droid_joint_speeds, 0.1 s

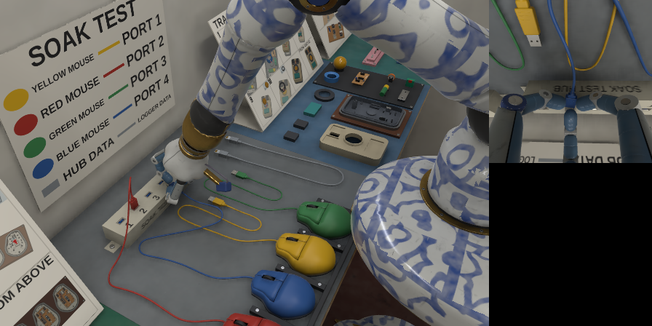R joints -36 51 -26 110 -65 -9 30, 594 103 42, 47 -3 -88, 46 86 22, 13, tips 0 -16 133, 13 10 132, -10 6 130. Torso joints 585. Base. Camera 131 616 675, 37 -66 -65, -87 -49 0

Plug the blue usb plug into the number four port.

[-0.04, 0.06, -0.05, -0.01, 0.07, -0.05, -0.03, 0.90, 0.000, -0.010, 0.003, 0.000, 0.010, 0.002, 0.000, 0.000, 0.000, 0.000, 0.000, 0.000, 0.00]
